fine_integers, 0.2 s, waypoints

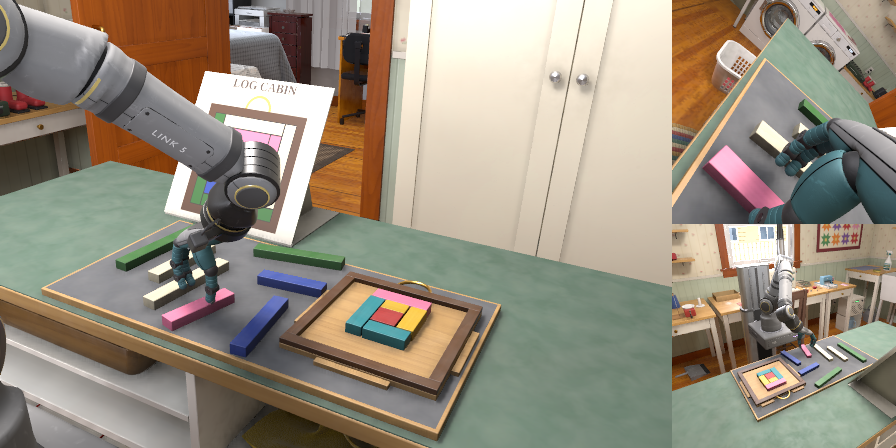R 397 17 54, 0 0 -100, 25 97 0, 43, tips 13 11 105, 18 67 105, 3 68 105. Base. Camera -163 -468 466, 82 40 -39, 45 -89 4
39736,1702,5352,-3961,-31140,-26,4326,1279,1137,10473,1767,6691,10514,319,6755,10528,0,0,0

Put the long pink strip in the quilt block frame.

39751,1643,4092,-3981,-31126,-21,3740,1279,1537,10473,1767,6291,10514,319,6355,10528,10,-1,-2
